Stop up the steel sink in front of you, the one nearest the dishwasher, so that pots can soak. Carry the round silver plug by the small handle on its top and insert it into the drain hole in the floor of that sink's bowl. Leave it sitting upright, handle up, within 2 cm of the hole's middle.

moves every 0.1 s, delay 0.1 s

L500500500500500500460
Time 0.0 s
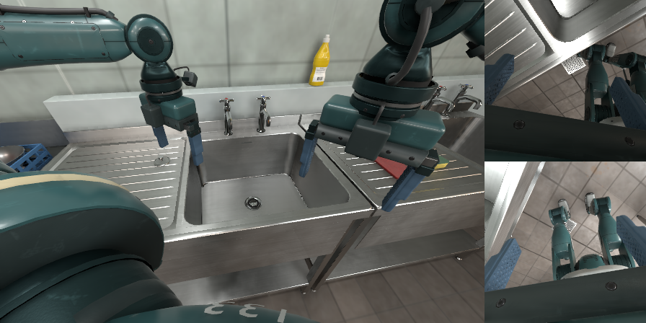C538 R540556299500600500581499442110e596505248 L466565336499600500581501442110e399511303

L493502503502501498460
L484504507504502496460
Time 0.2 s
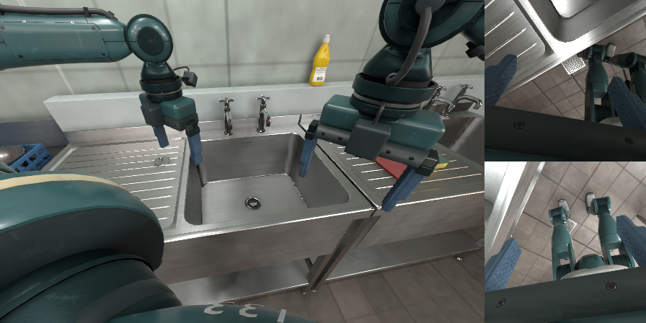C538 R540556299500600500581500442110e596505248 L466565336500600501581501442100e399511303

L476507510506503494460e481511472
L471510513508503493461e483497457
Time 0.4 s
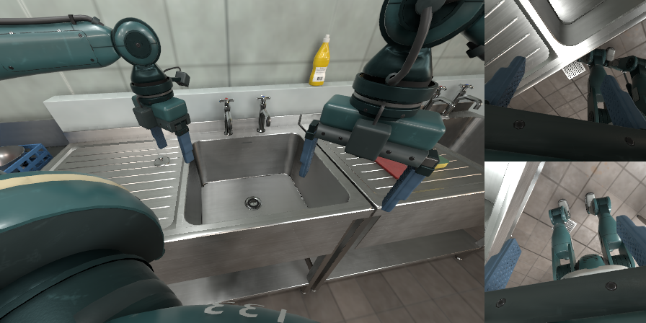C538 R540556299500600500581499442110e596505248 L460567339505600505580499439078e393516296

L466511516510504492500e484497452
L461514520510504492500
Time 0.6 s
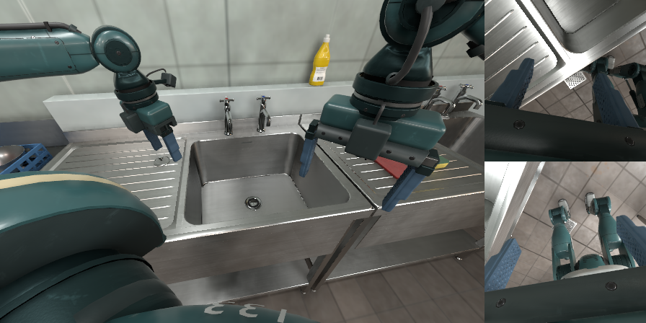C538 R540556299500600500581500442110e596505248 L455569341510599511578499438064e391515291

L458518524510504491500
L458520526510504492500
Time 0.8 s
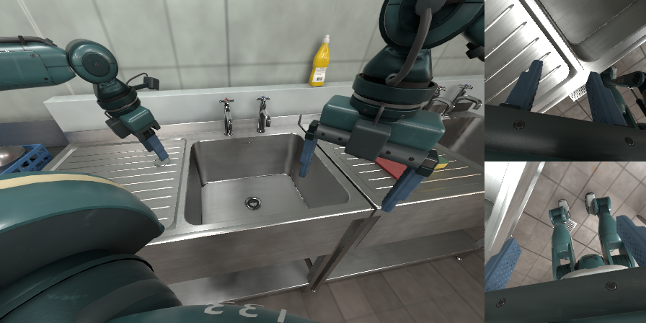C538 R540556299500600500581500442110e596505248 L446573346517597518576498435048e388516281

L461522528509504493500
L465525531508503493500
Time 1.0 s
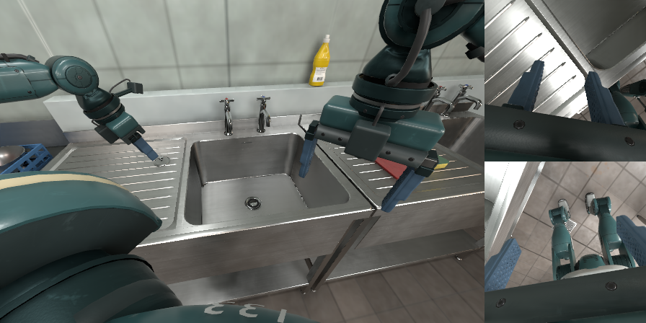C538 R540556299500600500581500442110e596505248 L434578354525593525573499432048e385521274

L469527533507503494500
L473529536506503495500
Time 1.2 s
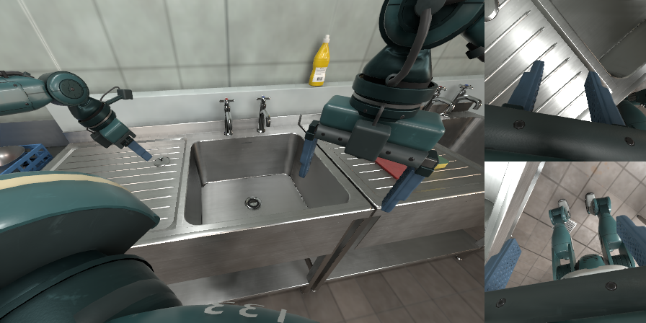C538 R540556299500600500581500442110e596505248 L429583359530591529572498431048e384523274

L478529539506502495500
L482530542505502496500
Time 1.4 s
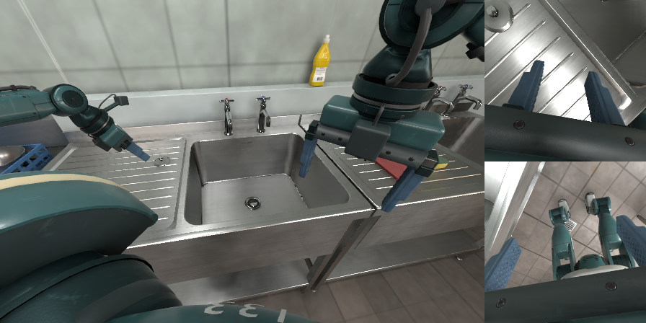C538 R540556299500600500581500442110e596505248 L423589367534589532570499429048e383527277

L484530543504502497500
L485529544503501498500
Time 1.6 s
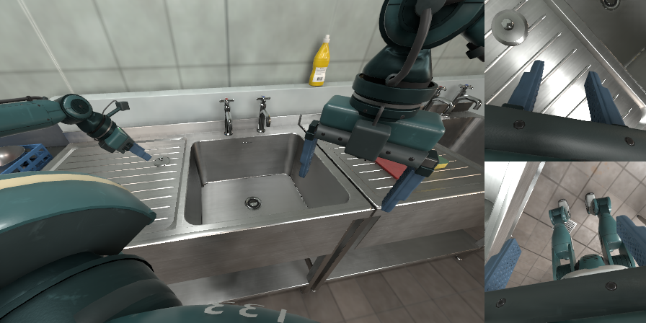C538 R540556299500600500581500442110e596505248 L418598378538586535569499427048e384534287

L486526543502500498500
L488522539502500499500
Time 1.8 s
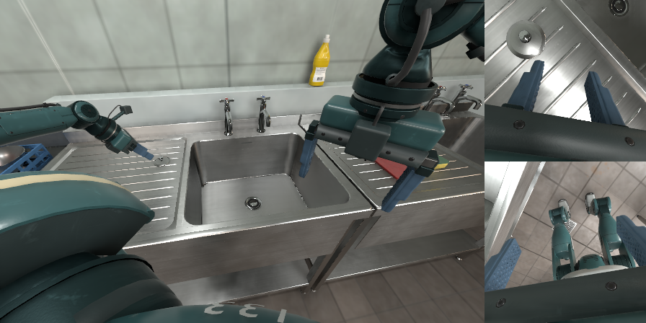C538 R540556299500600500581500442110e596505248 L416602385539585536568499427048e385536291

L490518534
L492514526500500500500
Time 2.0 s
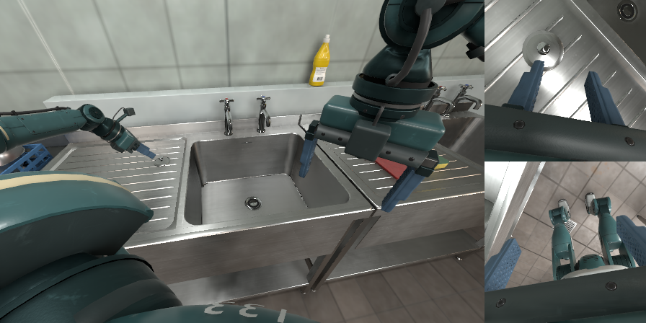C538 R540556299500600500581500442110e596505248 L413607393539584537568500427048e388540299

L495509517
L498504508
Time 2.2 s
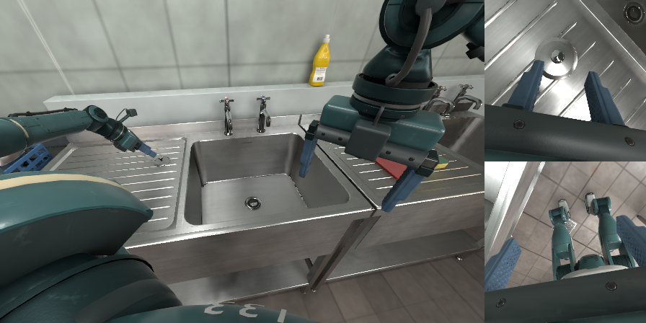C538 R540556299500600500581500442110e596505248 L411610398539584536568500427048e391542305

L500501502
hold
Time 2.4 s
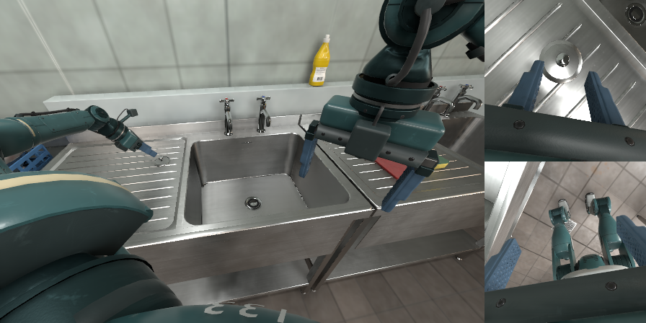C538 R540556299500600500581500442110e596505248 L410610399539584536568500427048e392543307

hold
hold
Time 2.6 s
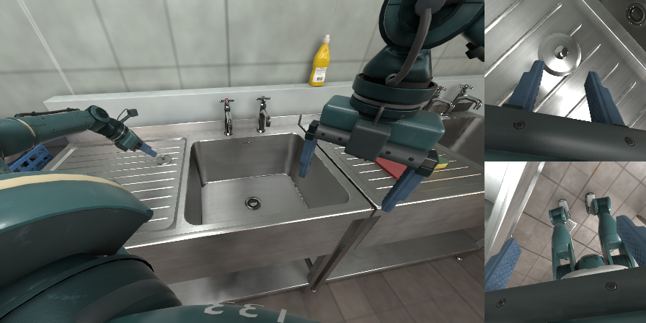C538 R540556299500600500581500442110e596505248 L411610399539585536568500427048e392543307

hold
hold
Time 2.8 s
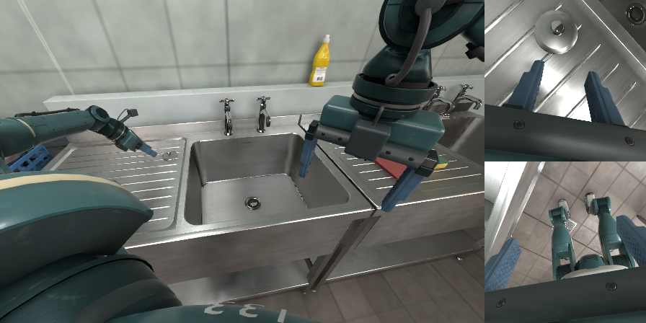C538 R540556299500600500581500442110e596505248 L411610399539585536568500427048e392543307

hold
L506503510500500500497
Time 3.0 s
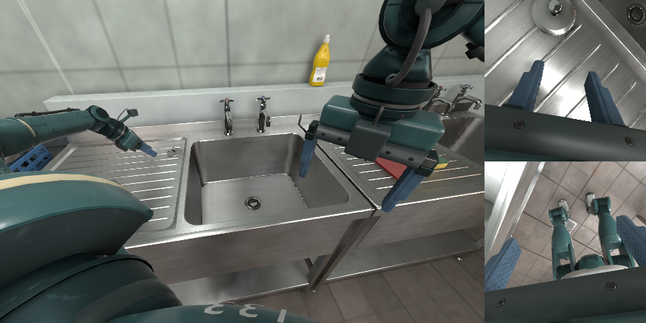C538 R540556299500600500581500442110e596505248 L411610399539585536568500427048e392543307

L512506521
L517509531501500500500
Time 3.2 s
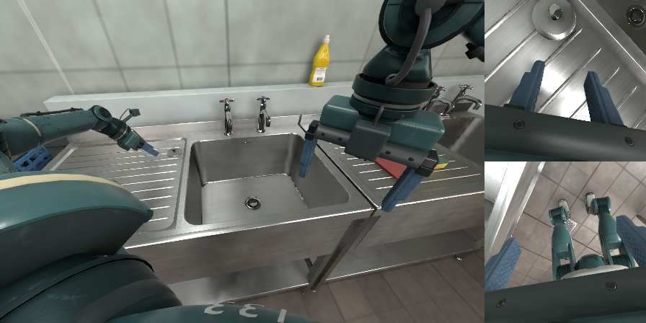C538 R540556299500600500581500442110e596505248 L413611402540584536568500427045e393544309

L519510536
L517509531
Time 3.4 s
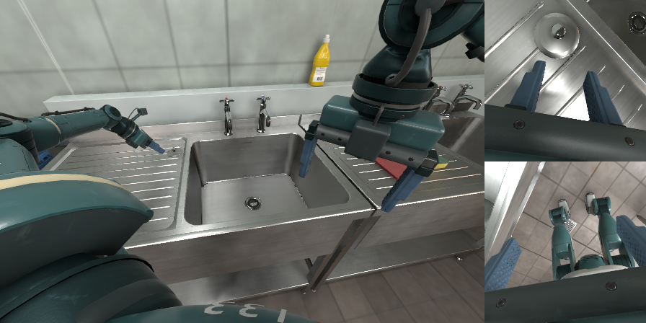C538 R540556299500600500581500442110e596505248 L416613409540584537568500427045e398546315

L512507522
L506503512
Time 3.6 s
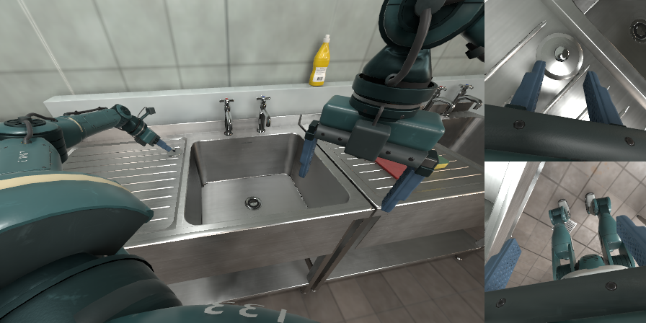C538 R540556299500600500581500442110e596505248 L420615415540584537568500427045e404550322

hold
hold
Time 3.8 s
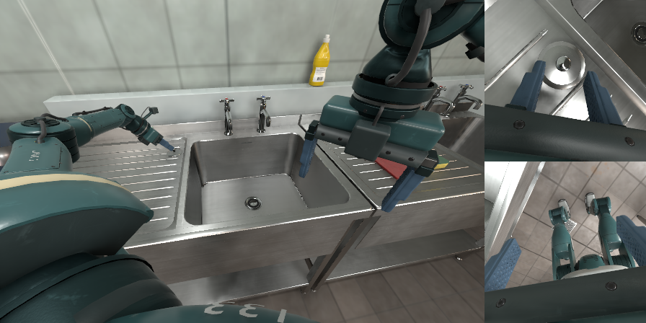C538 R540556299500600500581499442110e596505248 L421616417539584537568500427045e408551325

hold
L500500500500500499500
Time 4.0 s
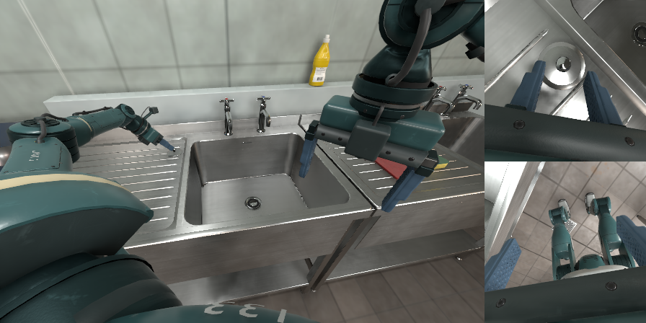C538 R540556299500600500581500442110e596505248 L421615417539584537568500427045e408551325

hold
L501504502500500500491
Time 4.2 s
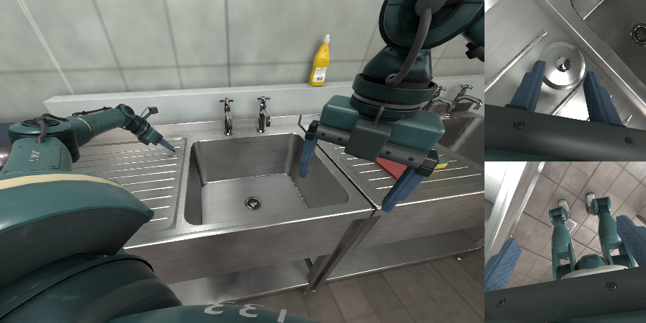C538 R540556299500600500581500442110e596505248 L421615417540584537568500427045e408551325

L504509506
L506513509500499500500
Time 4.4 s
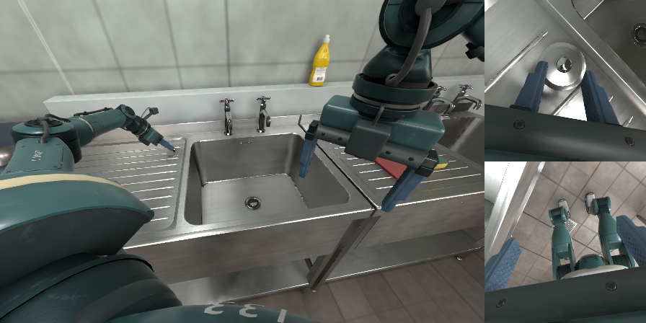C538 R540556299500600500581500442110e596505248 L421617418540584537568500427036e408552325

L506513508
L505511506
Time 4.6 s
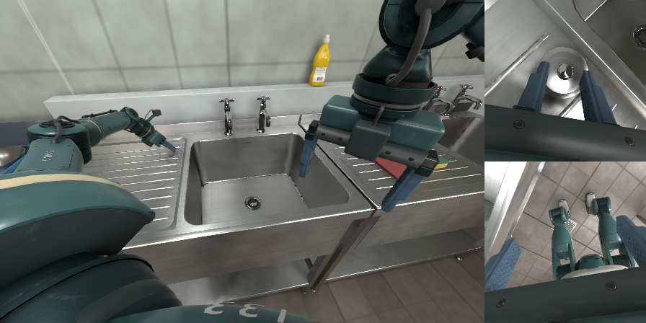C538 R540556299500600500581500442110e596505248 L422620420540584537569500427036e411553327

L503508504
L502505502500500499500
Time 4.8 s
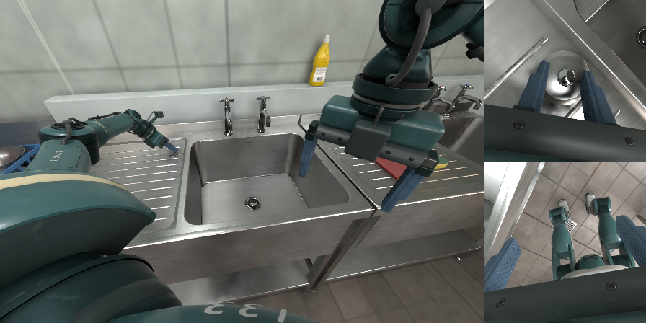C538 R540556299500600500581500442110e596505248 L424622421540584537569500427036e415556330

hold
hold
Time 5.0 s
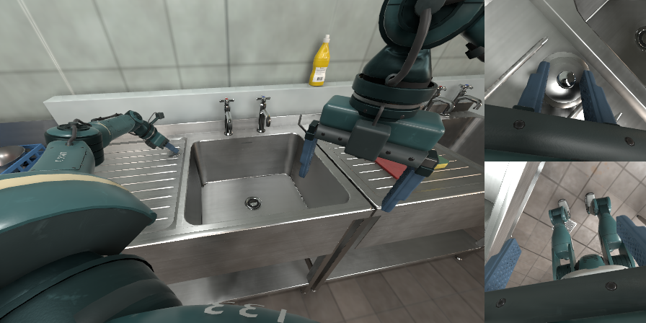C538 R540556299500600500581500442110e596505248 L424623421540584537568499427036e415556330

hold
L500500500500500500464
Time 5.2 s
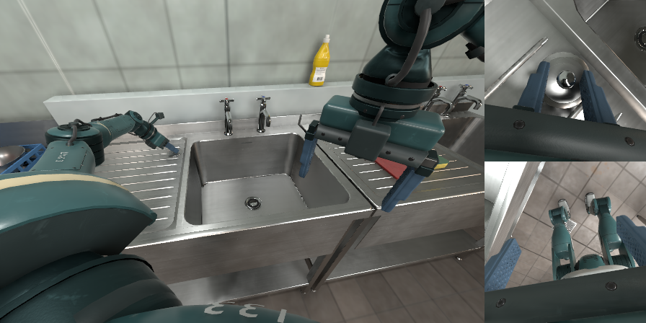C538 R540556299500600500581500442110e596505248 L424623421540584537569499427036e416556330

hold
L500500500
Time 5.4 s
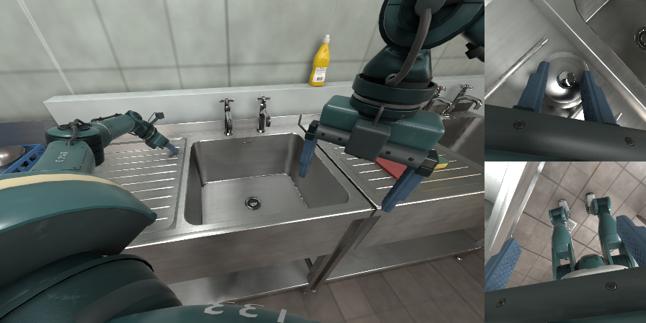C538 R540556299500600500581500442110e596505248 L424623421540584537569499427032e416556330

hold
hold
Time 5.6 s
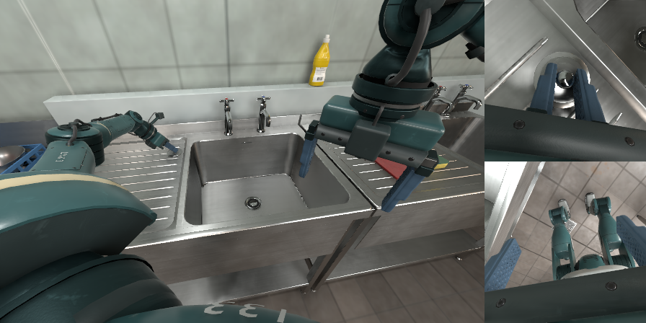C538 R540556299500600500581500442110e596505248 L424623421540584537568499427020e416556330

hold
L500496500501500501500
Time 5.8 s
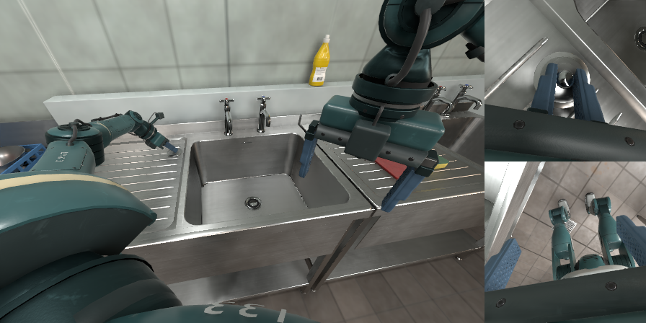C538 R540556299500600500581500442110e596505248 L424623421540584537568499427019e416556330

L501488500
L503480498500500501500
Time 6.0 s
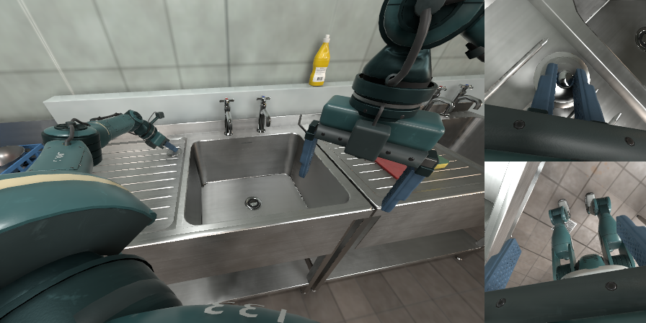C538 R540556299500600500581499442110e596505248 L424621421540584538569500427019e415556329

L507475497
L511475496
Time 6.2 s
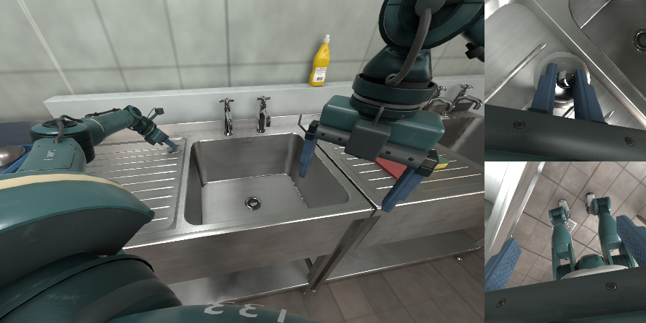C538 R540556299500600500581499442110e596505248 L425616421539584538569501427019e412553328

L513479495
L511486496
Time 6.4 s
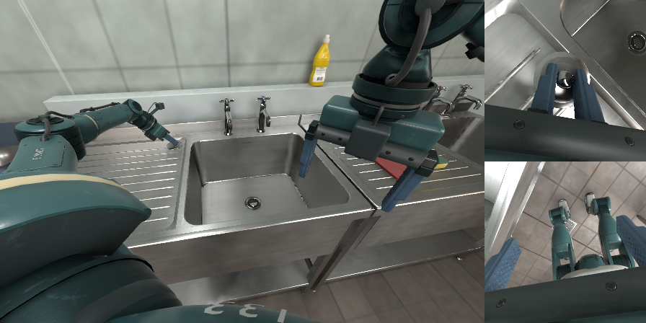C538 R540556299500600500581499442110e596505248 L428610420539584538569501427019e408550325

hold
hold
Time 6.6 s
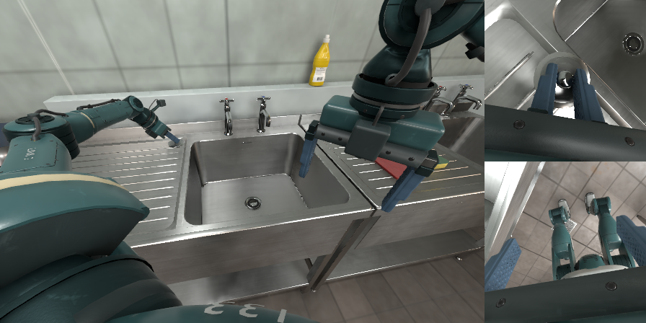C538 R540556299500600500581500442110e596505248 L430609420539584538569501427019e408549325

hold
hold
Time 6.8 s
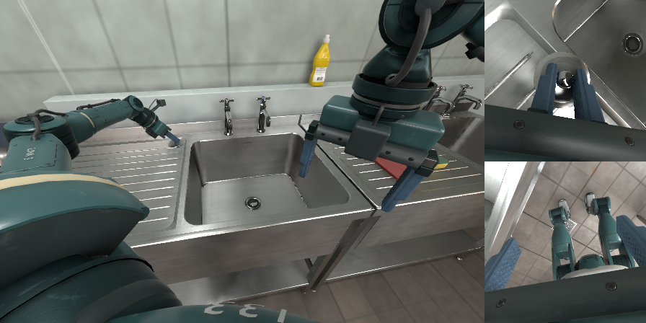C538 R540556299500600500581499442110e596505248 L430609420539584538569501427019e408549325

L511498496500499500500
L523497491500497500500
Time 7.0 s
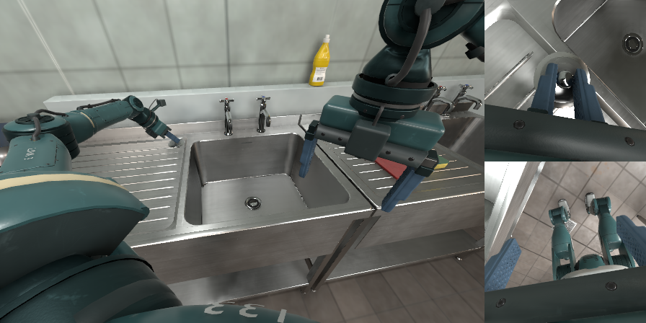C538 R540556299500600500581499442110e596505248 L430609419539584538569501427019e408549325

L533497488500495500500
L540499486499495500500
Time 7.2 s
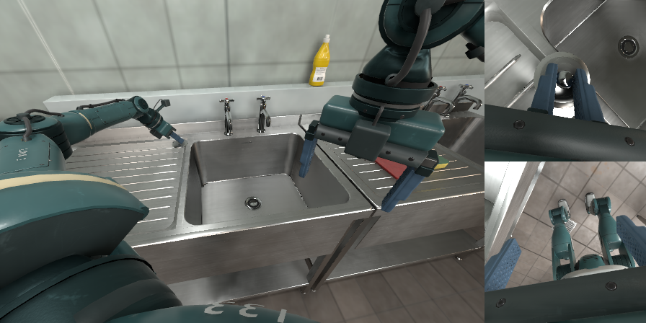C538 R540556299500600500581499442110e596505248 L436608417538584539571501430019e406549323

L545502485499494500500
L548505484500494500500
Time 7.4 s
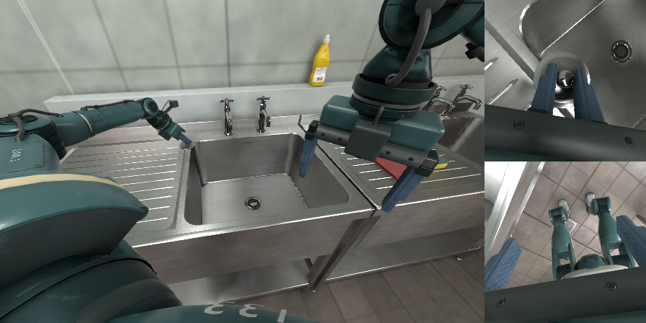C538 R540556299500600500581499442110e596505248 L446608414536584540574501432019e404548322

L550509485500494499500
L550513486499493499500e511501511
